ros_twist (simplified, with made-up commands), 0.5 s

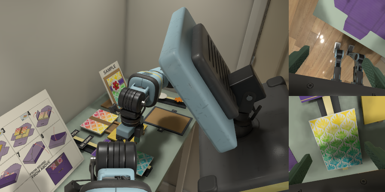R 426 -197 82, 1 0 -100, -32 -95 -1, 110. L 382 202 208, 0 0 -100, 0 -100 0, 110. Base. Camera 299 577 795, 9 -84 -53, -99 -15 6

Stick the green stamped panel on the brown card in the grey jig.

right_twist: {linear: {x: -0.012, y: -0.007, z: -0.054}, angular: {x: 0.00, y: 0.00, z: 0.04}}
right_gripper: {position: 0.110}
left_twist: {linear: {x: 0.000, y: 0.000, z: 0.000}, angular: {x: 0.00, y: 0.00, z: 0.00}}
left_gripper: {position: 0.110}
cmd_vel: {linear: {x: 0.000, y: 0.000}, angular: {z: 0.000}}
